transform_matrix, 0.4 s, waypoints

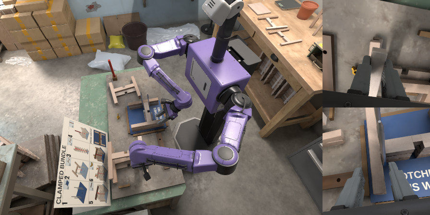R 391 41 105, 69 -11 -72, -16 -99 1, 42. L 569 276 119, 0 0 -100, 98 -19 0, 21. Base. Camera 567 557 1042, -19 -52 -83, -93 38 -2
right matrix: 0.709 -0.157 0.687 0.391 -0.109 -0.988 -0.113 0.041 0.696 0.005 -0.718 0.105; gripper: 0.042
left matrix: 0.191 0.982 0.003 0.569 0.982 -0.191 0.004 0.276 0.005 0.003 -1.000 0.119; gripper: 0.021
base: 0.000 0.000 0.000

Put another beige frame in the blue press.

right matrix: 0.703 0.198 0.683 0.395 0.146 -0.980 0.134 0.025 0.696 0.005 -0.718 0.197; gripper: 0.050
left matrix: 0.251 0.968 0.012 0.567 0.968 -0.251 0.001 0.268 0.004 0.011 -1.000 0.128; gripper: 0.000
